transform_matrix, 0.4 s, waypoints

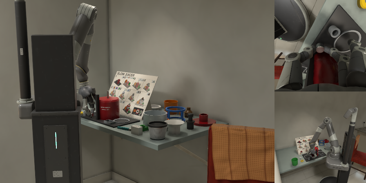R 397 -133 787, 0 -19 -98, 93 -36 7, 22, tips 0 -24 175, 30 96 176, 0 21 177, -30 96 176. Base. Camera -1870 -289 1317, 98 -6 -17, -6 -100 -1
matrix: 0.371 0.928 0.002 0.397 0.912 -0.364 -0.189 -0.133 -0.174 0.072 -0.982 0.787; gripper: 0.022; thumb: 0.000 -0.024 0.175; index: 0.030 0.096 0.176; middle: 0.000 0.021 0.177; ring: -0.030 0.096 0.176
base: 0.000 0.000 0.000

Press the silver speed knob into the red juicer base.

matrix: 0.372 0.928 0.001 0.396 0.912 -0.365 -0.189 -0.133 -0.175 0.071 -0.982 0.783; gripper: 0.007; thumb: 0.000 0.004 0.162; middle: 0.000 -0.021 0.154
